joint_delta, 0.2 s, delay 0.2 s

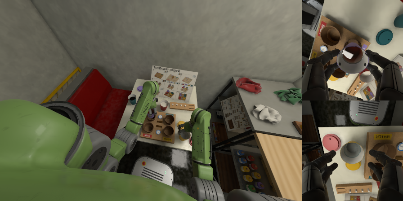R joints -10 -34 64 76 131 133 42, 401 -142 132, 0 0 -100, -16 99 0, 81, tips 19 -49 146, 18 49 146, -18 49 147, -18 -49 147. L joints -7 -11 48 78 114 154 -24, 469 154 173, 0 0 -100, 81 58 0, 61, tips 19 38 147, 18 -39 146, -18 -39 146, -18 40 146. Torso joints 768. Base. Camera 102 24 854, 54 19 -82, 33 -95 0

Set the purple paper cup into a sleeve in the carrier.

R500499500501500500500501t500500500i500500500m500500500r500500500 L500513457515526468528485t500491499i500516497m500516497r500484497 B500500500
